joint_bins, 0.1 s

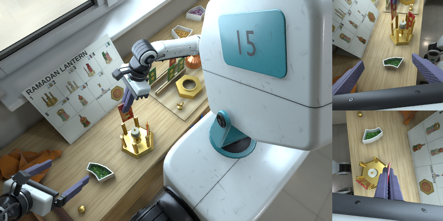R joints 77 20 -70 100 -99 83 -2, 453 44 222, 9 40 -91, 98 -21 0, 2. L joints -1 56 29 115 -80 98 -44, 384 330 243, 28 -61 -74, -91 -41 0, 128. Torso joints 386. Base. Camera 18 248 978, 37 -35 -86, -69 -72 0

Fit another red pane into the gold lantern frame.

125 128 126 128 125 125 127 0 128 128 128 128 128 128 128 255 128 128 128 128
